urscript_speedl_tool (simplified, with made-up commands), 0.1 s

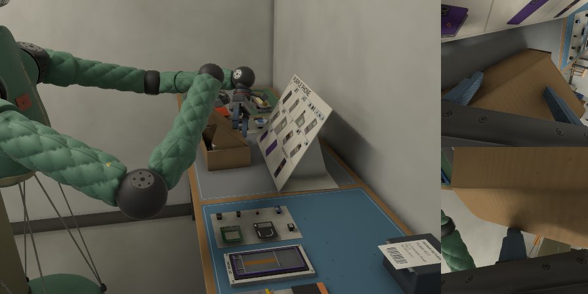R -126 482 1344, -39 78 48, 15 57 -81, 0. L 51 559 1382, -11 79 -60, -29 -60 -74, 108. Base. Camera 650, -2 41 91, 100 4 0

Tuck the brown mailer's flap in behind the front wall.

right: speedl(in_tool([0.055, 0.073, 0.077, 0.00, 0.05, 0.02]), a=5)
right: rq_move(255)
left: speedl(in_tool([-0.005, -0.010, 0.017, 0.00, 0.00, 0.00]), a=5)
left: rq_move(5)
set_base([0.000, 0.000, 0.00])
